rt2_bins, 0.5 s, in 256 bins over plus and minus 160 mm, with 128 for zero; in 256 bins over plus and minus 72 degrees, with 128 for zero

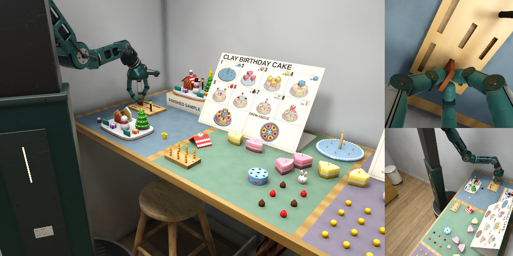R 437 -363 45, 0 0 -100, -49 87 0, 9, tips 0 -14 152, 10 6 151, -10 6 152. Base. Camera -928 -189 498, 87 -27 -41, -30 -95 0

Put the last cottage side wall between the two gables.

0 128 128 164 128 128 128 255 128 128 128 126 128 127 129 128 127 128 128 128
